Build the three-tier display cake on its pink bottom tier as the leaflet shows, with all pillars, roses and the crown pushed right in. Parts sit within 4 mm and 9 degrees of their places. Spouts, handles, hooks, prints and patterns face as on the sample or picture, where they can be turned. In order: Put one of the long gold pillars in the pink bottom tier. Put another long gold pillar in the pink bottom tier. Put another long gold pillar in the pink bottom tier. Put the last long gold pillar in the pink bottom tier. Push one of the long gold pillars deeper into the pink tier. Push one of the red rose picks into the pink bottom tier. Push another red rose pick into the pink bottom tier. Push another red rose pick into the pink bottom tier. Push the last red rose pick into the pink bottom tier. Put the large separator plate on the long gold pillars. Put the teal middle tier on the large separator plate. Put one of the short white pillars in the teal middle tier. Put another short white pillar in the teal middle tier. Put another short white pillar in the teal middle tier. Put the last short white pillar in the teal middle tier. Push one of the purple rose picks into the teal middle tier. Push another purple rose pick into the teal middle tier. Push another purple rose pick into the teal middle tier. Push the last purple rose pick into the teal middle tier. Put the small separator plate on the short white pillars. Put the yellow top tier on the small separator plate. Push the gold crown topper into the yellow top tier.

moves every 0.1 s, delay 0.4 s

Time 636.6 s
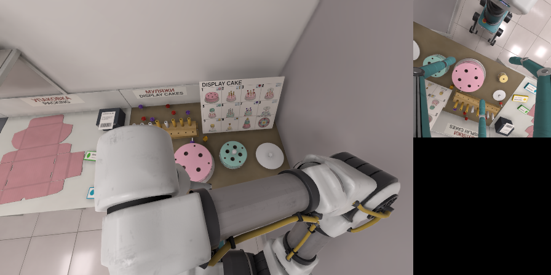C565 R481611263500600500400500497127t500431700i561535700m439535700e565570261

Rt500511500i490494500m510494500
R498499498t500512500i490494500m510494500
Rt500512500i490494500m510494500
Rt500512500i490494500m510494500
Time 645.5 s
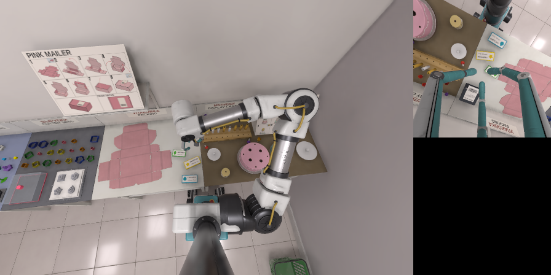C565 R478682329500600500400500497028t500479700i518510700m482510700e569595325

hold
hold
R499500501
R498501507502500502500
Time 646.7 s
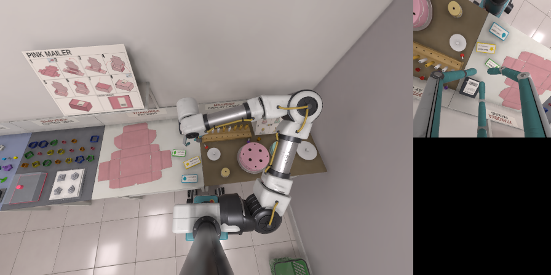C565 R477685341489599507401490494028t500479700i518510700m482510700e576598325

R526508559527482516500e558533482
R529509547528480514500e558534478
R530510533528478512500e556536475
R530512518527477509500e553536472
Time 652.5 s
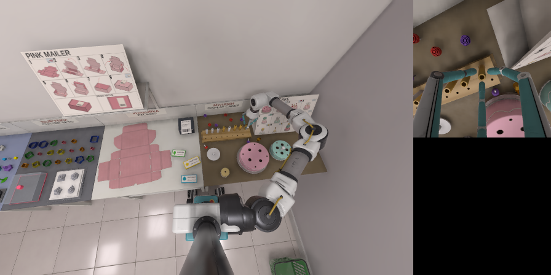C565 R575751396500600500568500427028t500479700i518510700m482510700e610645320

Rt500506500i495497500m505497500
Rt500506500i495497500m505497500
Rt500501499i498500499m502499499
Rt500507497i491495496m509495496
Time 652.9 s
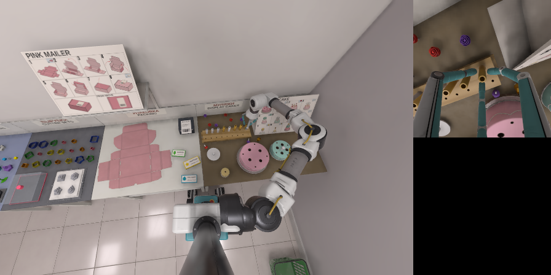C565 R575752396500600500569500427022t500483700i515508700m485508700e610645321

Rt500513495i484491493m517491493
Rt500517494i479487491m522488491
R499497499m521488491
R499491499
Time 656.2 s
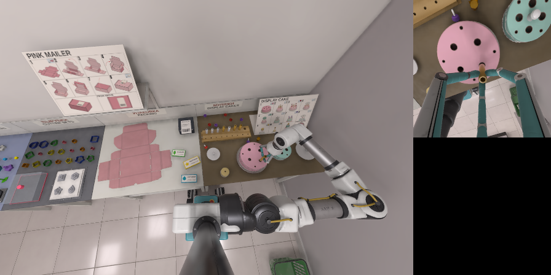C565 R591730327500600500569500428012t500489699i511507699m490506699e643652255

R499506499
R499506499
R499506499
R499507499
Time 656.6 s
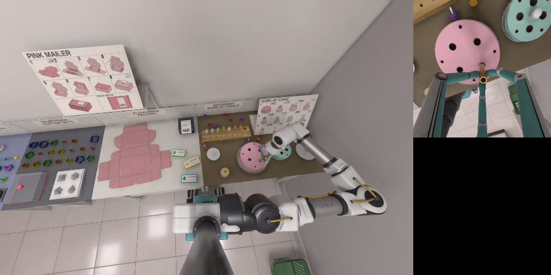C565 R590732327502600497569497428011t500490698i511507699m490507699e643651259

R499508498
R500509498
R500510498
R500511498
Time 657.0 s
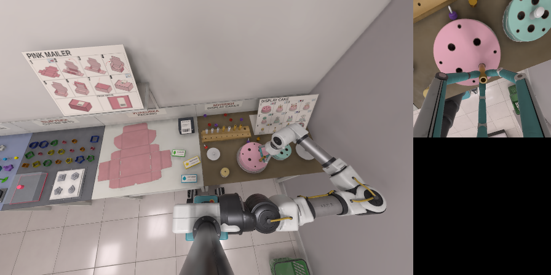C565 R590734327502600497569497428011t500490698i511507699m490507699e643651259

R500512498
R501513498
R501514498
R501514498
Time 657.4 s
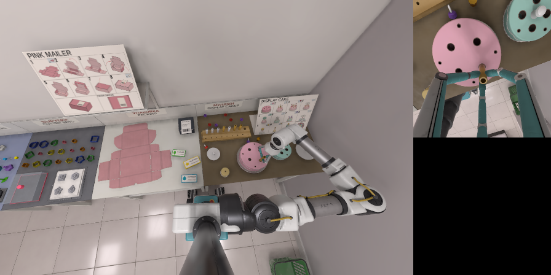C565 R591735327502600497569497428011t500490698i511507698m490507699e643651260

R500514499
R500513499
R500512499
R500499500t500527488i465479481
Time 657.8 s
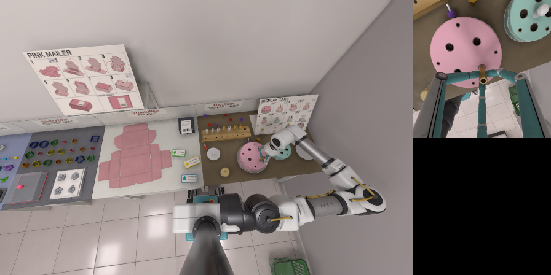C565 R591738327502600497569497428011t500490698i511507698m489506699e643651260

R500499499
hold
hold
hold
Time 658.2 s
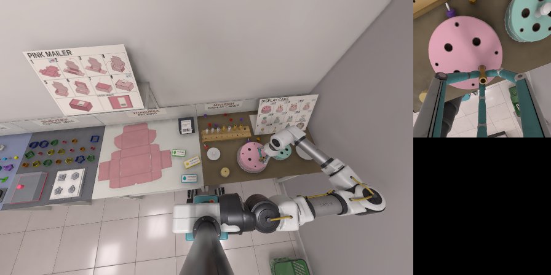C565 R591739328502600498569497428011t500489698i511507698m490506699e644651260

hold
hold
R498501498
R497502500
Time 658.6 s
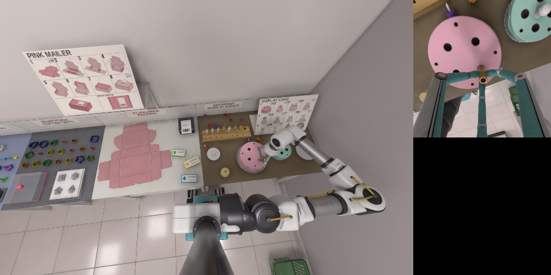C565 R591738327501600497569497428011t500489698i511507698m490506699e643651260

hold
hold
R498500499
Rt500520492i473484487m528484486
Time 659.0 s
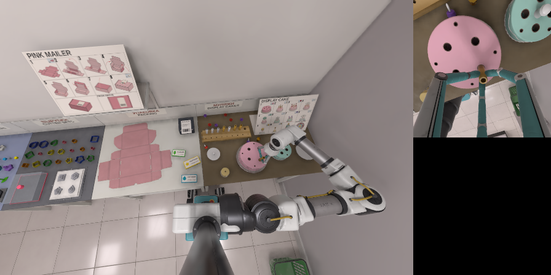C565 R591738327501600497569497428011t500490697i511507698m490506699e643651260

R499499498t500507498i490494497m510494497
Rt500499500i501500500m499500500
Rt500499500i501501500m499501500
Rt500499500i501501500m499501500
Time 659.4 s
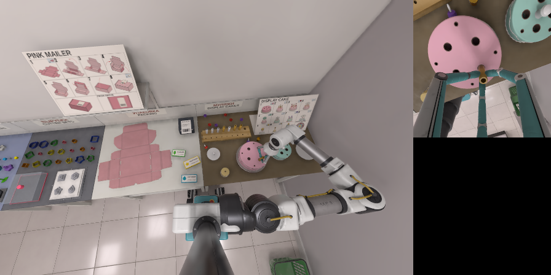C565 R590738328502600497569497428011t500490697i511507699m490506699e643651261

Rt500499500i501501500m499501500
Rt500498500i502502500m498502500
Rt500498499
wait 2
Rt500498501i502501500m496502500
Rt500496501i503501500
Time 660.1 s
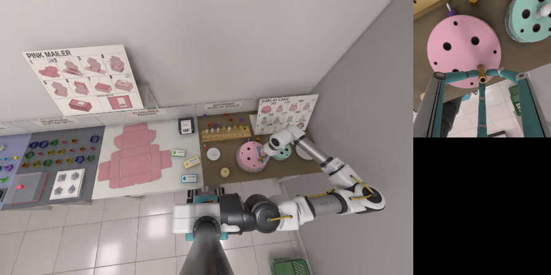C565 R590739327502600497569497428020t500485698i515509699m486509699e643651260

R499496499t500495501i504501500m496502500
R499489499t500496501
R498481500t500498501i501500500
R497473502
R495469508t500501500i499499500m501499500
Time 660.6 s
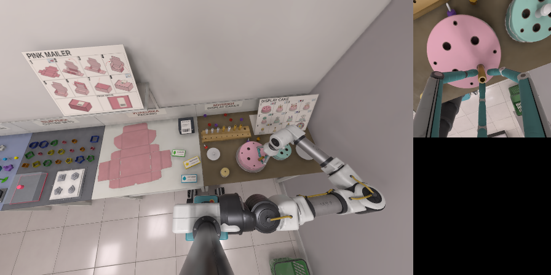C565 R590739327502600497569497428027t500481698i517511699m482511699e642651260

R490474522t500504499i494497498m506496498
R484483539501500500500t500501500i499499500m501499500
R478495553t500505499i494496498m507496498
R475502562t500499501i502501501m498501501e481479564
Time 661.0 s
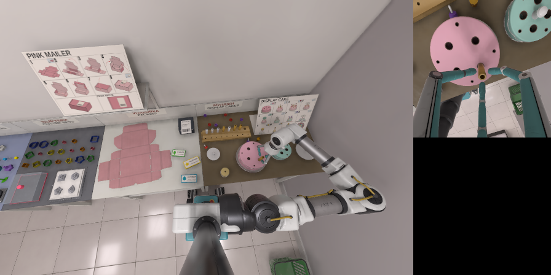C565 R590733328501600497569497428031t500478699i519511699m481511699e642650261

R473508566e476482567
R473511567t500497501e472485565
R473514566502500501500e469491561
R473516566
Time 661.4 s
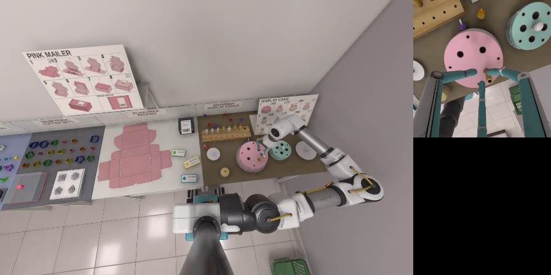C565 R585728341501600498569497428021t500482698i514508698m486508698e638644277

R473517565
R473519564
R475520562502501500500
R477521557
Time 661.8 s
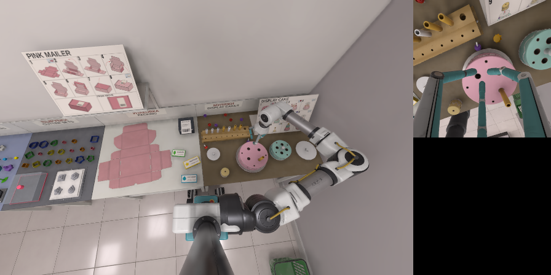C565 R576732362501600497569497428027t500480700i517510699m483510699e628640299

R482519545
R486516531502500500500
R492510516
R496504506
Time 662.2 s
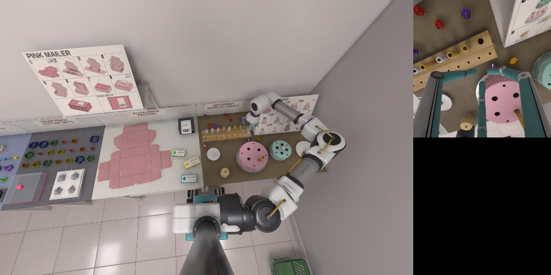C565 R568739383501600498569498427027t500480700i517510699m483510699e615643316

hold
hold
hold
R499502500
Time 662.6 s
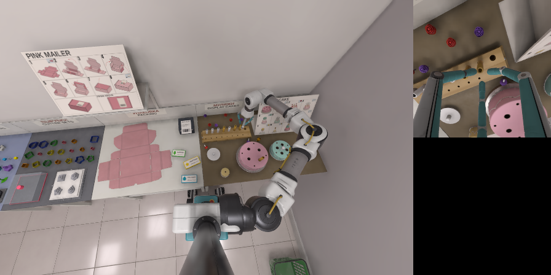C565 R565744394501600499568499427027t500480700i517510699m483510699e609646321

R498507501
R498514501501500501500e497505503
R498518501e497508503
R499518500
R499515499
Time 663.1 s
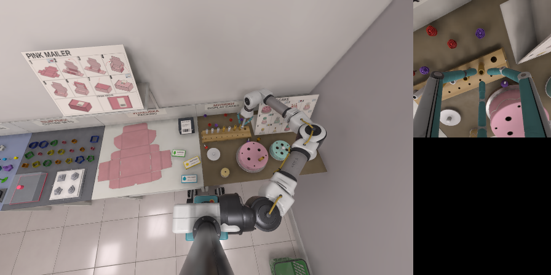C565 R565745394501600500569499427027t500480700i517510699m483510699e609646322

R499510499
hold
hold
Rt500503500i499499500m502499500
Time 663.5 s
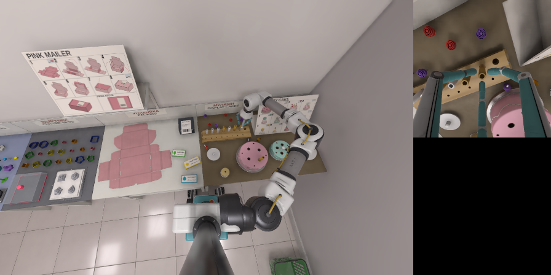C565 R564751395500600500569501427027t500480700i517510699m483510699e608648322

Rt500508500i494497500m507496500
Rt500502500i499500500m501499500
Rt500507498i491495498m508495498
Rt500504500i498499500m502499500
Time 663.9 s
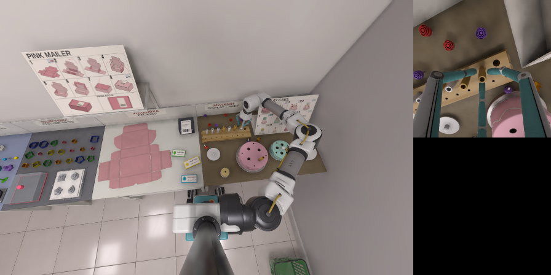C565 R564753395500600501569501427026t500480700i517510699m483510699e608649323

Ri498498501m503498501
Rt500502499i496498499m505498499
Rt500508496i487492495m513492494
Rt500514493i480488490m520488490
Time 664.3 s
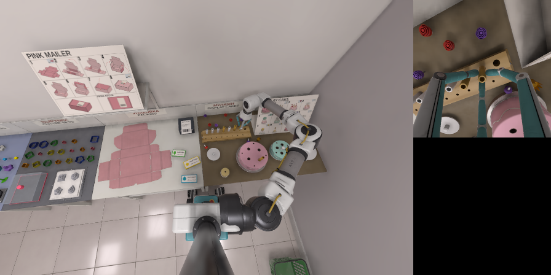C565 R564753395500600501569501427015t500486699i512507699m488507699e608649323

Ri481489491m519489491
R499497498t500514495m518490492
R499490498i482490492
R499482498t500513496
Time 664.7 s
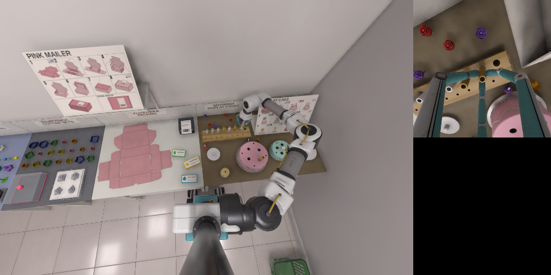C565 R564753395500600501569501427012t500487698i511507699m490506699e608649323

R499471497
R500464492
R502462477
R504463461
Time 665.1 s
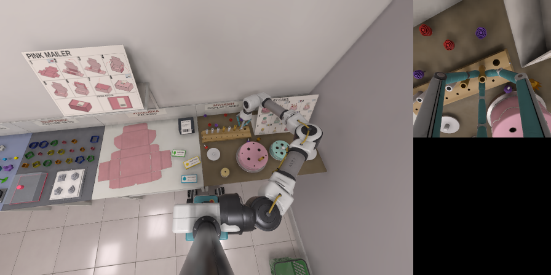C565 R564751395500600501569501427012t500488698i511507698m490506699e609648322

R506467446
R507471437e536486458
R507475433
R507478431
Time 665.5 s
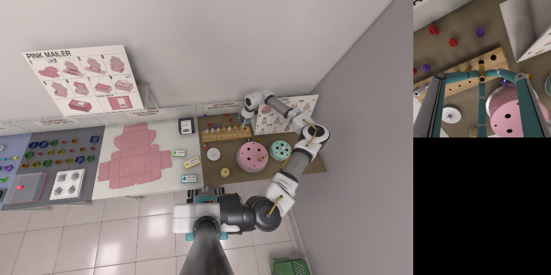C565 R565740389500600501569501427012t500488698i511507698m490506699e614643317

R507481430
R507484429
R507487429
R507490429
